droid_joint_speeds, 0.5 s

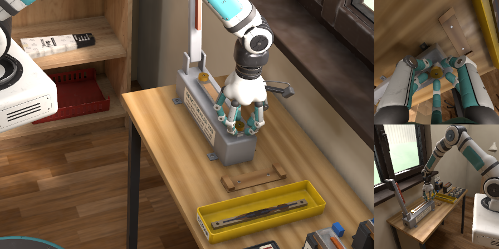R joints 27 42 96 0 42 168, 566 -253 109, 0 0 -100, -97 25 0, 42, tips 0 -29 147, 28 -10 146, 17 23 147, -17 23 146, -28 -8 147. Torso joints 679. Base. Camera -294 -1063 1051, 50 59 -63, 80 -60 7

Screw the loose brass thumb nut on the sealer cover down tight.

[0.00, -0.19, 0.03, 0.00, 0.17, -0.24, 0.67, 0.000, -0.012, 0.000, 0.012, -0.004, 0.000, 0.008, 0.012, 0.000, -0.008, 0.010, 0.000, -0.012, -0.005, 0.000, 0.000, 0.000, 0.000, 0.000]
